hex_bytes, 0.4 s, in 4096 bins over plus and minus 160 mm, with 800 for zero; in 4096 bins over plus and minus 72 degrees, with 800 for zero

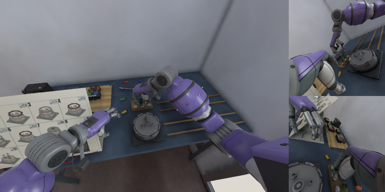R -19 433 352, 0 100 0, -89 0 46, 12, tips 15 32 124, 23 58 125, 7 60 125, -10 42 57. L -140 426 222, 18 92 34, -44 39 -81, 70, tips 15 -4 125, 21 -89 125, 4 -89 125, -12 -90 122. Base. Camera 539, 0 74 68, 100 0 0

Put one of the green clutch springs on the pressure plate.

A394E181D7FA7FB780FFF800800800800800800800800800800800800800800800800800800454800800800800800800800800800800800800800800800
